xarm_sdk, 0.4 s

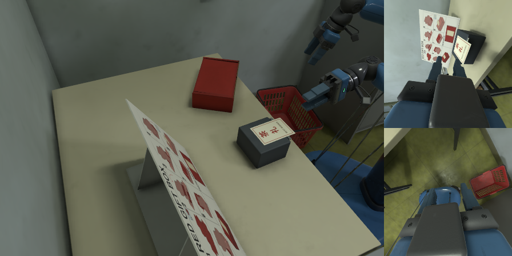R 325 -200 903, 35 0 -94, -1 -100 0, 62. L 418 131 953, 85 46 -24, -21 -11 -97, 31. Base. Camera 724 827 1537, 4 -70 -72, -100 -6 0
right.set_servo_cartesian([325.1, -199.9, 902.5, 179.8, -20.2, -0.3])
right.set_gripper_position(558)
left.set_servo_cartesian([418.4, 131.3, 952.9, -104.0, 0.1, -61.5])
left.set_gripper_position(280)
base.move(0.0, 0.0, 0.0)

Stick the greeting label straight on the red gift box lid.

right.set_servo_cartesian([325.1, -199.9, 865.2, 179.8, -20.2, -0.3])
left.set_servo_cartesian([418.5, 131.3, 914.9, -103.9, 0.2, -61.5])
base.move(-0.1, 0.0, 0.0)
